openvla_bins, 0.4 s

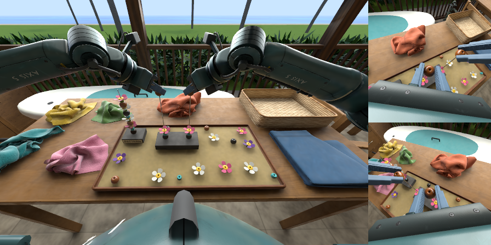R 23 -112 423, -48 15 87, 76 -43 49, 27. L -88 -112 422, 46 14 88, 78 41 -47, 27. Base. Head 0 41. Camera 483, 0 -75 -66

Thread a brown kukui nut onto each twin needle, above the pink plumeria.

128 136 134 128 128 128 55 128 135 134 128 128 128 55 128 128 128 128 128
